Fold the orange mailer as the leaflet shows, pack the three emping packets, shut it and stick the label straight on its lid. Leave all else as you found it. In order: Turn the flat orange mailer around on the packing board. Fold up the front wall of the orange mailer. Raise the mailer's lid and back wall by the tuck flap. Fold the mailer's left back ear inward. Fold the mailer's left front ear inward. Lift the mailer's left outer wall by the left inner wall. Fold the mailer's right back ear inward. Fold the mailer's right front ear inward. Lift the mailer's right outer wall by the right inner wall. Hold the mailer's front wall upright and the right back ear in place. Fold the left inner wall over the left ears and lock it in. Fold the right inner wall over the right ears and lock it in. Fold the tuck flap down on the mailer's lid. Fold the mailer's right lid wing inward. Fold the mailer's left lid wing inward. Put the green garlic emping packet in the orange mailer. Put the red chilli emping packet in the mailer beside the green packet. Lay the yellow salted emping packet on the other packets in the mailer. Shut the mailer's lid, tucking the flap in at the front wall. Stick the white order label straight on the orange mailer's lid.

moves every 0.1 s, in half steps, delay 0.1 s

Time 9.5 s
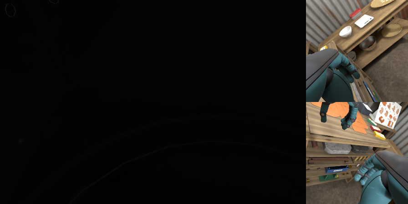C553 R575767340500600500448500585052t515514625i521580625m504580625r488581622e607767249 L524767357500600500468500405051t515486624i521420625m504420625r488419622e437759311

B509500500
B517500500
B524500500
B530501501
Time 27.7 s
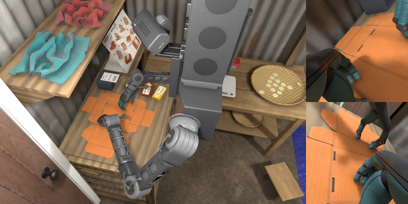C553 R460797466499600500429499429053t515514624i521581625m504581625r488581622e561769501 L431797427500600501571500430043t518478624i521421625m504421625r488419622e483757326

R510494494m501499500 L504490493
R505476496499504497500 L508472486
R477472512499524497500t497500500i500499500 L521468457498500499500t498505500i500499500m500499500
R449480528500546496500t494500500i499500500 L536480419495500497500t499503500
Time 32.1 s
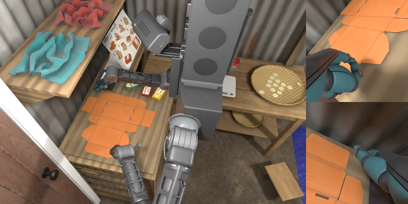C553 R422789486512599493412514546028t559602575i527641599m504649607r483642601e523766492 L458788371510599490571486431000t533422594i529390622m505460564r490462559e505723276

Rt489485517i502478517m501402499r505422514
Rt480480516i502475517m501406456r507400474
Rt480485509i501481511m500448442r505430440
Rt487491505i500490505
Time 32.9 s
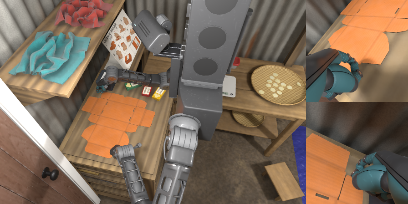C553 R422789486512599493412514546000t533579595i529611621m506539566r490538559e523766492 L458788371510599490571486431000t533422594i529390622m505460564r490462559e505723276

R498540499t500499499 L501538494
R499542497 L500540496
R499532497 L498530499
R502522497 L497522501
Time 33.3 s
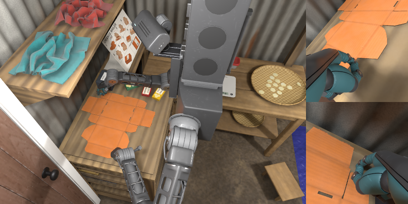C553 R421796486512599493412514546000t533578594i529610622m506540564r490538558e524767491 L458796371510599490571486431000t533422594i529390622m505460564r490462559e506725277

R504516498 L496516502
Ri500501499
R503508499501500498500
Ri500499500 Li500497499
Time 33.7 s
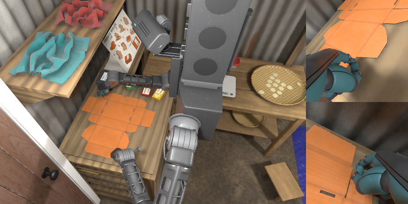C553 R421798485511599493412513546000t533578594i529611621m506540564r490538558e525768491 L457797371510599491571487431000t533422594i529392622m505460564r490462559e506726277

L501506498
L500506500i500497498
R507504492 L492506505
R516502484i501498501 L482504510i500496498
R536500486 L466506494497498498500
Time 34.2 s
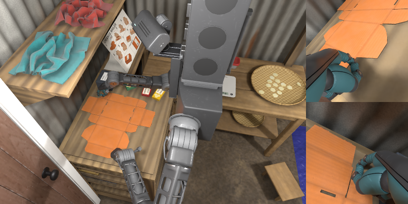C553 R422798484511599494412512546000t533578594i528613620m506540564r490538558e527768490 L456797372510599492571487431000t533422594i529395622m505460564r490462559e505728278

R555502493i501496502 L452504476497494498500i500494498
R567502498499498497500i500496501 L444504465i499498500
R571502498499494497500 L444502469498494499500i498498500
R573502502499486497500i499495502 L446502477498492499500i498500500
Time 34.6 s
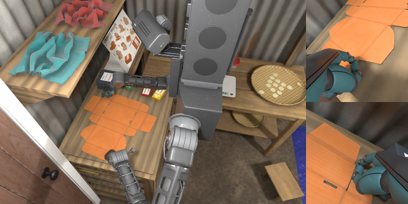C553 R433797483511599494412513545000t533578594i530611621m506540564r490538558e538771492 L446798368510599491573487433000t533422594i530387620m505460564r490462559e503727279

R574502505499478497500 L445502486498492499500i498501501
R574504512499468497500 L446502493498494499500i498502501e478516517
R572504512499462497500 L451502496497494501500i498502501e478516517
R546502509499472497500 L469504498
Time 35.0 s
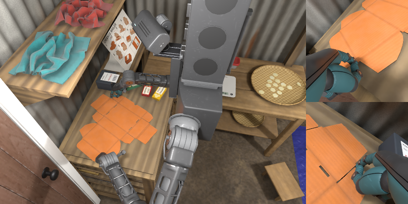C553 R449797485512599496405513529000t533578594i529611621m506540564r490538558e554770500 L435797365511599492576487436000t533422594i529388621m505460564r490462559e500730281

R520502502499488497500i499495501 L488504500498498499500i498501500
Li498501500
Ri499496501 Li498500500
R506504501501496498500i499496502 L497504498
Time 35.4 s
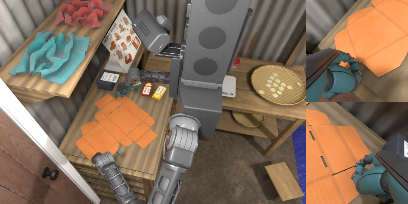C553 R453797485513599497403513520000t533578594i529610621m506540564r490538558e556769502 L432797365510599492577487437000t533422594i529390621m505460564r490462559e499730282

R531506507501476498500 L480504502498496499500
R558506511499456497500 L460506509498494499500
R571504514499444497500i500494502 L452506518497494498500
R567504512499442497500 L453506523497494498500
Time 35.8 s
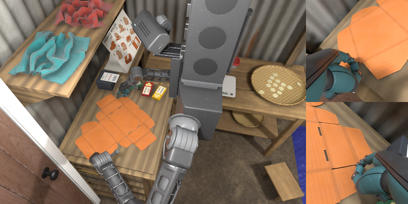C553 R460798487513599500401513500000t533578594i528612621m506540564r490538558e566764510 L427797367510599493578487439000t533422594i528393622m505460564r490462559e496734286

R562504509501442498500i501493502 L455506529497494498500i499497499
R559504507502442497500 L458506535497494498500i499496499
R556504503500444496500 L461506542497492498500i499495498
R554504499500448496500 L463506546498492499500i500494498
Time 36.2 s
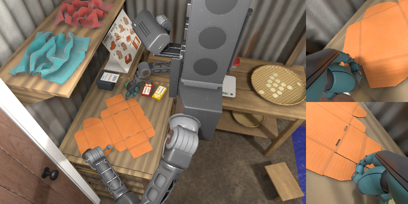C553 R471798489511599505407512464000t533578594i528610621m506540564r490538558e573755520 L418797372511599493580487441000t533422594i527394623m505460564r490462559e491739292

R552506494500452496500 L467506552498494499500i501494498
R551506489500456496500i502495502 L468506558498494499500
R550506486501460498500 L473504565498494499500i502496499
R551506481501462498500 L477504566
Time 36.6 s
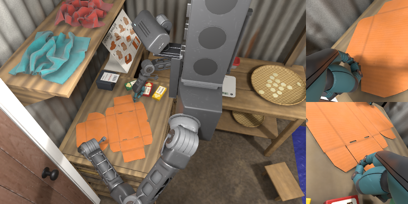C553 R482797488509599509427513433000t533578594i527609622m506540564r490538558e580744529 L410798384511599493583487446000t533422594i527389621m505460564r490462559e482746307

R549506480502466497500 L480504572498496499500i502498499
R547506477502468497500i503496501 L483502576498494499500i503498499
R545506475502472497500 L489502582498494499500
R540506475502474497500 L492502577498496499500i502500500
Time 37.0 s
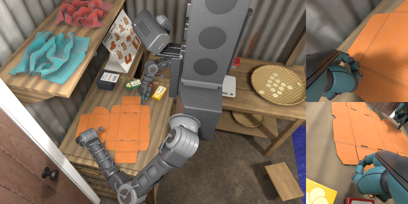C553 R491797483506599511444512418000t533578594i528608622m506540564r490538558e583738532 L405798399512599493585486449000t533422594i529386620m505460564r490462559e476749321

R528506484i503497501 L495502548
R513506494502492497500i503498501 L499502518
Li501501500
Ri504499500 L503502499500500500500i500502500
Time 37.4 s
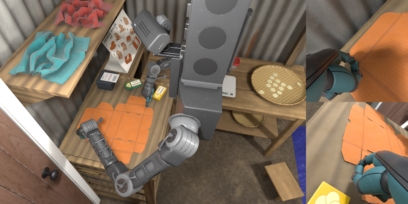C553 R495797481505599511451512413000t533578594i528607622m506540564r490538558e583737532 L404798408512599493586486451000t533422594i530387620m505460564r490462559e474750327

Li500502500
R507504500i503500500 L501500498i500504501
R509494501502498497500i503500500 L499488495
R510478503500496496500i502500500 L497474493
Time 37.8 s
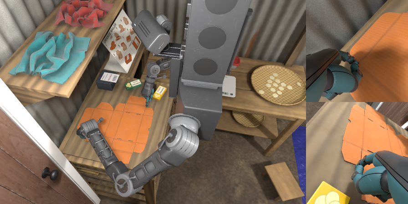C553 R495797481506599511452512413000t533578594i530608622m506540564r490538558e583736533 L404798408512599493586486451000t533422594i530389620m505460564r490462559e474750326

R502454504500498496500i500501499 L496454495i499501501
R498440499499498497500i498502499 L502440501e485480494
R499438483499498497500i497502500 L521438508i499499500e489482491
R500446472498498496500i498501500 L538446511
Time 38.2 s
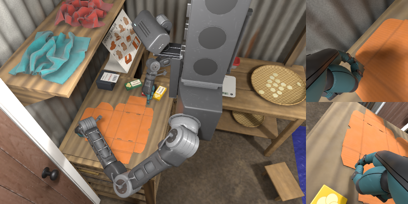C553 R496787481508599511454513412000t533578594i530609621m506540564r490538558e581733536 L404787407512599493586486451000t533422594i529391622m505460564r490462559e472746325

R502468478 L530468508
hold
L500498500
hold
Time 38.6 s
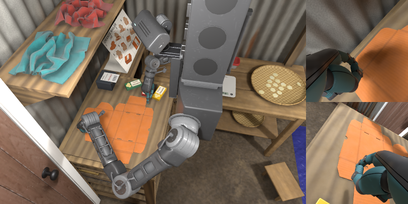C553 R496782477510599510454513412000t533578594i529610621m506540564r490538558e579733536 L409782409512599493586486451000t533422594i528390621m505460564r490462559e472746324

hold
Lt499506508i499501501m500501504
Lt497528524i497502502m500499523r500503514
Lt491557531i494503502m499474552r499491545
Lt488571521i494504502m499441554r498453560
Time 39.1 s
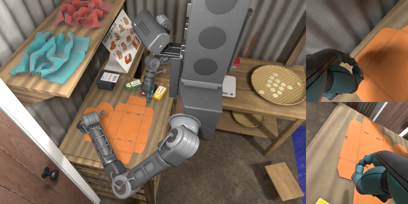C553 R496782477510599510454513412000t533578594i529610621m506540564r490538558e579733536 L409782409512599493586486451000t531439612i526391623m505462580r490466569e472746324

Lt486561505m499443533r498436545
Lt490537497m500464508r499449516
Lm500482499r500477500
Lt498506498r500486497
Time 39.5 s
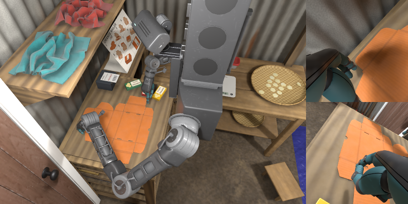C553 R496782477510599510454513412000t533578594i529610621m506540564r490538558e579733536 L409782409512599493586486451096t516509624i521394624m504401626r488404624e472746324

Lr500491498
hold
hold
Rt500500501
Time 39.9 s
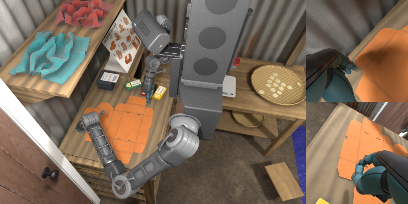C553 R496782477510599510454513412000t533578594i529610621m506540564r490538558e579733536 L409782409512599493586486451096t515512623i521394624m504394625r488393621e472746324

Rt499490512i497499501m500500501
Rt495463529i492498502m500501504r500500502
Rt490435530i491497502m501501506r500501504
Rt486426516i491496502m501502508r500501505
Rt487446501i494497501m500503507r500501504
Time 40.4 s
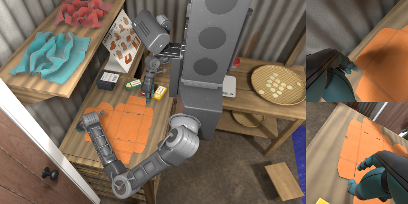C553 R496782477510599510454513412030t526529626i520608623m506541569r490538561e579733536 L409782409512599493586486451096t515512623i521394624m504394625r488393621e472746324

Rt491471495r500502504
Rt496489497
hold
hold
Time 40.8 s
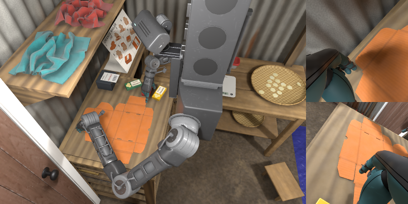C553 R496782477510599510454513412072t515488623i516605624m506544574r490540566e579733536 L409782409512599493586486451096t515512623i521394624m504394625r488393621e472746324

hold
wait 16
R495510485498512499500t500510501i499490501 L510504511502512501500t500484501i500515501m500512500r500511500
R488520470495522497500t500511501i499489501 L522508522502526501500t500483501i500516501m500513500r500513500
R486526457495530497500t500513501i500487499 L529510529503538502500t500485501i500513500m500513500r500512500
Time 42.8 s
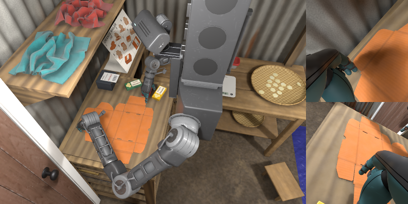C553 R495784474512599507448512416059t515496624i515596625m506544574r490540566e578736535 L411782411511599493581487443079t515499624i521408625m504403625r488403621e472746324

R483528455495534497500t500510496i500487489 L532510533505542503500t500488500i500512500m500512500r500512500
R486532450496538500500t500511489i501485483e505558452 L535514535506544501500t500493500i500506500m500512500r500512500
R485532447497540501500t501512483e509564442 L537514536506546501500t500494500i500505500m500505500r500505500
R488530446500540500500t500506489e510562436 L537512536506548501500i500503500m500505500r500505500
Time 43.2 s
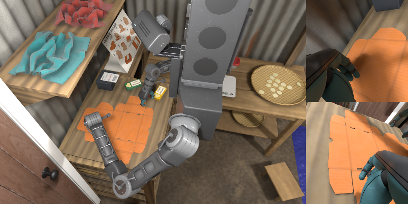C553 R492789465514599501430511430037t515510617i516579611m506544574r490540566e578744529 L417785418508599493562490422057t515489624i521417625m504416625r488416621e472747324

R488528446502540501500t500504493e511556430 L535512535505546503500t500493500i500505500m500501500
R491526448502540504500t499503500i500497500m500500499r500500499e520550423 L534512537505546503500t500499500i500501500m500503500
R494524448503540507500t500502498i500500499m500499500r501500500 L538514539506546501500t500491499i500506500m500503500
R496518451504538509500i500501500r501500500 L536512538506546501500t500502500i500499500m500501500
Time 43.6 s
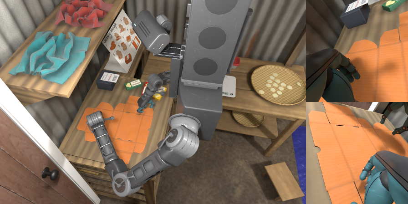C553 R490796452512599498410510457029t515516608i516576608m506544574r490540566e582759510 L426788426504600496528495404048t515483624i521421625m504420625r488419621e472747327

R500512453504538509500r500500501 L535512535505546503500
R505508456505538512500r499500500 L535512535503546502500
R509506457503538514500m500501500 L533512534503544502500
R512504461504536516500 L531510530504540500500t500501500
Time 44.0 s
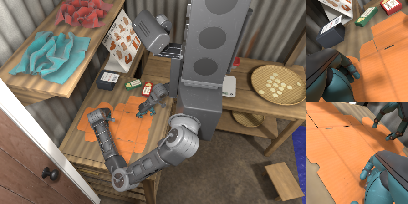C553 R490798442504600498401503484029t516516607i516578608m506543574r490540566e590763492 L433790434501600498495498400051t515486624i521420625m504419625r488419621e470748332

R514502462504536516500 L523512523504532500500
R514498464504534516500 L514522515503518502500
R513498466502532515500 L506534506
R511498469503530514500e525486454 L502534501
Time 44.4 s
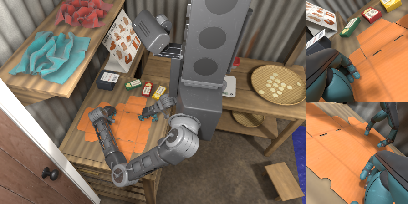C553 R493797434492600500401492509029t516516607i516578608m506544574r490540566e601759476 L436795438500600500480500402052t515486624i521420625m504419625r488419621e470749336

R508502475502524513500e509494482 L498528499500500500500
R504514486502514508500 L498522499
R502528497 L501524498
R502528501 L502526497
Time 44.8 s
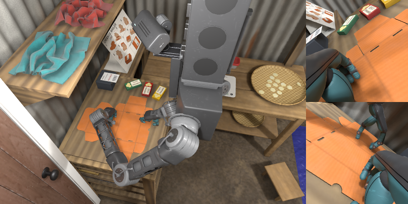C553 R494800431486599503403486520029t516516607i516578608m506544574r490540566e602758473 L436797438500600500480500402053t517488624i521420625m504419625r488419621e471749337

R501522503500500500500 Lt498498500
R502518501e497504510
Lt497497500
Rt501499501
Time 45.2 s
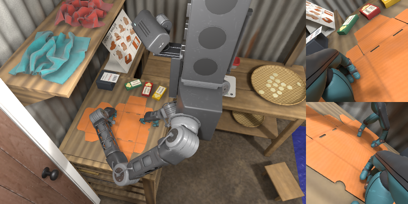C553 R494801431487599502403487520029t515517606i516578608m506544574r490540566e601759474 L436797438500600500480500402054t517489624i521421625m504420625r488419621e471749337

Rt502498501 Lt496496501i499498501
R501514503
R493508500 Lt496495501
R485502498 Li499497500
R479500499e480514502 Lt495495500
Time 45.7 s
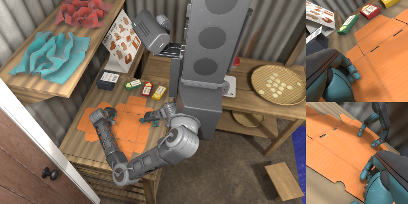C553 R493801430488599503403488520031t515515607i516578608m506544574r490540566e600760473 L436797438500600500480500402053t516489625i521421626m504420625r488419621e471749337

R477500503t502500500e475516511 Lt495495499
R485500505501500503500t502500500e483512513 Lt495495499i499497500
R495496501500500504500
R499494502501500505500
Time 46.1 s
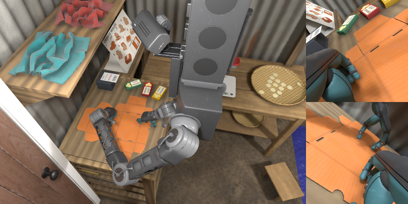C553 R489800431487599503403486520032t517514608i516578608m506544574r490540566e597762474 L436797438500600500480500402053t516488624i521420625m504419625r488419621e471749337

R499490502501500505500t500502499 Lt495494499i500497500
R497484501502500508500 Lt495494500
R497476501502500513500t499503499
R497470501502500515500 Lm500501501
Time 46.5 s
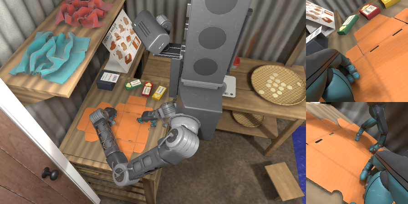C553 R489798431482598504404481520032t517514608i516578608m506544574r490540566e598761475 L436797438500600500480500402053t516488624i521420625m504419625r488419621e471749337

R496470502502500515500t500504498 Lt495494500
R496480502503500511500 Lt494493500i500497501
Rt499504498
R495496501t499504498
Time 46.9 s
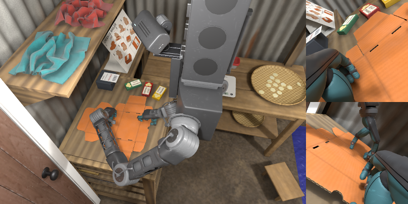C553 R489794431474596505406473520031t517515608i516578608m506544574r490540566e600760476 L436797438500600500480500402054t515488625i521419625m504420625r488419621e471749337

Rt499504498 Li501498500
R493492503
R489472503502500508500 Lt494492499i501499500m499501500
R484450504504500516500t499504498
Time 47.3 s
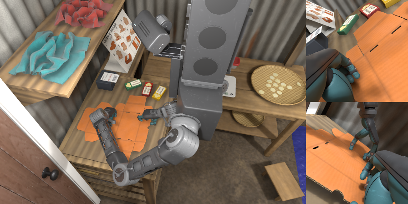C553 R489791431472596506406471520030t516516607i516578608m506544574r490540566e600760476 L436797438499600500480500402054t514487625i521418626m504420625r488419621e471749337

R470430508506500522500t499503498
R462420510506500525500t500498501 Li500501500
R452422511505500526500 Lt497492499
R447430510505500524500t500497501e461524495 Lm501500500
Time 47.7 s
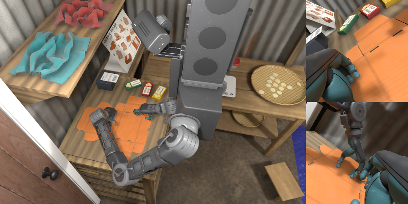C553 R480775433456589509413455518028t516517607i516578608m506544574r490540566e597762475 L436797438499600500480500402053t514487624i521418625m503420625r488419621e471749337

R446442512505500519500e455526494 Li500502500
R446452512504502516500e443530506
R451462513502502513500e434532514 Lt497492499i500503500
R462468510502500508500e445524509 Lt498492499
